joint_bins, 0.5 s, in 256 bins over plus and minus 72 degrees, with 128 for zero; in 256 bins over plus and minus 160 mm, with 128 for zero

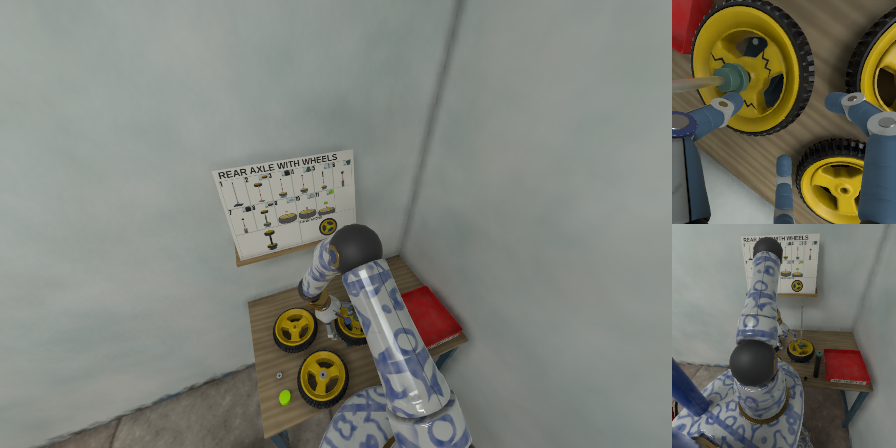R joints -22 54 10 104 -51 38 -39, 481 147 750, 12 -32 -94, -36 87 -35, 88, tips 0 -52 147, 45 26 147, -45 26 147. Torso joints 537. Base. Camera 26 152 1573, 78 0 -63, 0 -100 0

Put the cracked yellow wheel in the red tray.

125 138 124 123 126 124 134 139 128 133 128 124 126 128 131 126 128 128 128 128 128
